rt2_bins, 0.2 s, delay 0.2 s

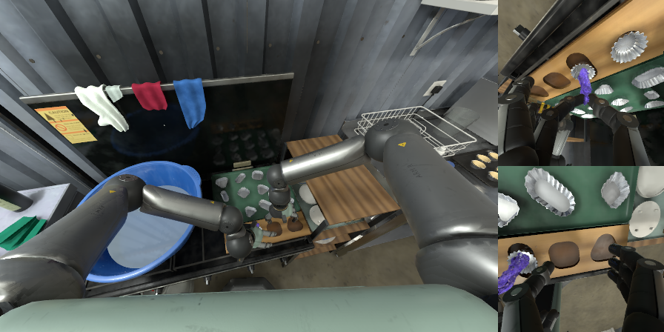R 423 -156 796, 3 -17 -98, 17 -97 18, 85, tips 0 -52 145, 23 50 147, 0 51 147, -23 51 147. L 369 -38 809, 44 -24 -86, 50 87 1, 0, tips 0 17 145, 23 -77 145, 0 1 145, -23 -77 146. Base. Head -2 50. Camera 132 -3 1519, 64 -2 -77, -3 -100 0

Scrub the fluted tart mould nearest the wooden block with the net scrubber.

0 127 129 127 128 128 128 83 128 128 128 128 128 128 128 128 128 128 128 128 127 129 119 128 128 128 255 128 128 128 128 128 128 128 128 128 128 128 128 128 128 128 128 128
